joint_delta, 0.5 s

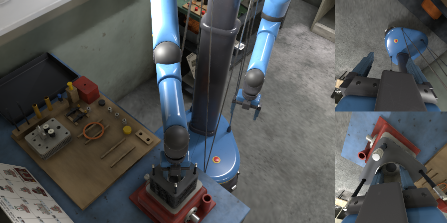R joints -26 48 42 0 -89 3, 637 52 975, 1 1 -100, 39 -92 0, 47. L joints 1 -44 122 0 -78 -1, 163 217 843, 0 0 -100, 0 -100 0, 94. Torso joints 790. Base. Camera 1190 214 2040, -59 -21 -78, -35 94 2

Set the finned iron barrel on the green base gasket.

R500495516500487500490 L498498500499502502500 B500500500
